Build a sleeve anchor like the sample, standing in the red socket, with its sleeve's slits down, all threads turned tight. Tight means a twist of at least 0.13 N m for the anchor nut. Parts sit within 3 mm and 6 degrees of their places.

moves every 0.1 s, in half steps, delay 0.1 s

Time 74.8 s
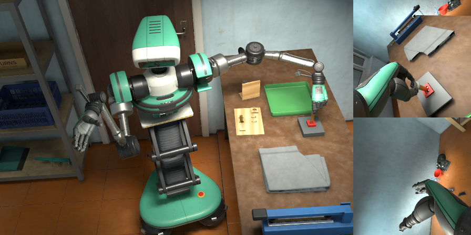C542 R397751513547483414423540450096t515488623i521606624m504606625r487607622l472604602e414833573 L648857643502600500507500600008t515468624i515436626m507455562r490457556l478458551e575798694

L496498501498398501500t500506500i500494500m500500502r500501502l500501501
L496496501497402499500t500507500m500501505r500502504l500502504
L498498501497414499500t500505500i500497499m500501504r500501503l501503504
L500500500497424499500i500500499m500502508r500501506l501502505
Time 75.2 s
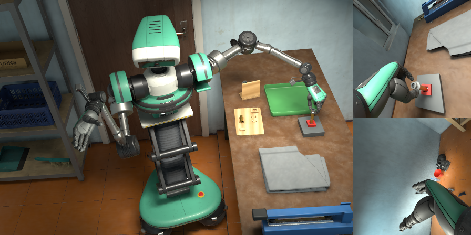C542 R397751514547482414423540450096t515488623i521606624m504606625r487607622l472604602e414833573 L647857644501600500442501581016t515474624i515430626m507456566r490459559l478460553e567789707

L500500500497430499500m500500506l501500503
L500498500497432499500i500501500m500500506r500501505l500500503
L500498500498434501500m500500502l500500503
L499500498498436501500m499500502r500500502l500500502e505458454
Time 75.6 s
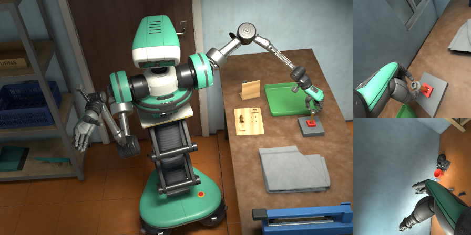C542 R397751513547483414423540450096t515488623i521606624m504606625r487607622l472604602e414833573 L647856643502600499411502545017t515475624i515431625m507457573r490460564l478461557e565773702

L500502500500422500500l501500502e512490468
L503500501500402500500r500500501
L503498501499390498500
L503498501499386498500
